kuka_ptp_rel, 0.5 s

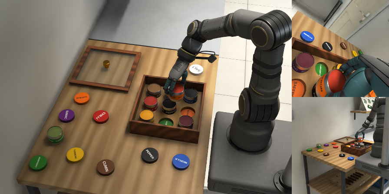R joints 76 -2 32 130 42 65 -121, 324 -106 949, 1 0 -100, 58 82 0, 45, tips 13 9 104, 18 67 105, 3 66 106. Torso joints 517. Base. Camera 233 846 1887, 14 -68 -72, -98 -20 -1

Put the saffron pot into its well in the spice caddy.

PTP_REL {A1 0.88, A2 -2.81, A3 -3.21, A4 5.26, A5 0.00, A6 0.55, A7 -5.16}
GRIP(30.2)
